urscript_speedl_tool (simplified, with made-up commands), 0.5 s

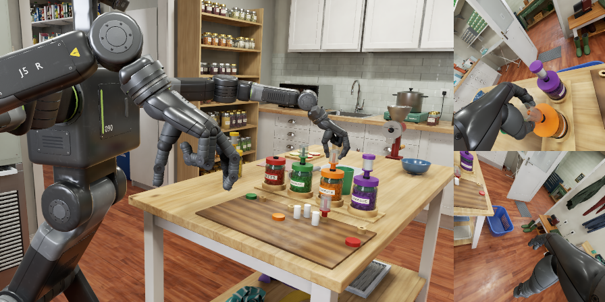R -47 165 544, 0 100 0, 100 0 0, 91, tips 15 -6 124, 24 100 125, 6 100 125, -10 41 66, -21 39 60. L 398 290 1300, 3 100 -1, -99 3 13, 24, tips 6 -25 123, 25 -62 125, 11 -66 126, -10 -43 56, -22 -42 51. Base. Camera 480, 1 21 98, 100 -3 0

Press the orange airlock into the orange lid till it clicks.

right: speedl(in_tool([0.000, 0.002, 0.000, 0.00, 0.00, 0.00]), a=5)
right: rq_move(13)
right: set_thumb([0.000, 0.000, 0.000])
right: set_index([0.000, 0.000, 0.000])
right: set_middle([0.000, 0.000, 0.000])
right: set_ring([0.000, 0.000, 0.000])
right: set_little([0.000, 0.000, 0.000])
left: speedl(in_tool([-0.001, -0.002, 0.001, 0.00, 0.00, 0.00]), a=5)
left: rq_move(232)
left: set_thumb([0.000, 0.000, 0.000])
left: set_index([0.000, 0.000, 0.000])
left: set_middle([0.000, 0.000, 0.000])
left: set_ring([0.000, 0.000, 0.000])
left: set_little([0.000, 0.000, 0.000])
set_base([0.000, 0.000, 0.000])
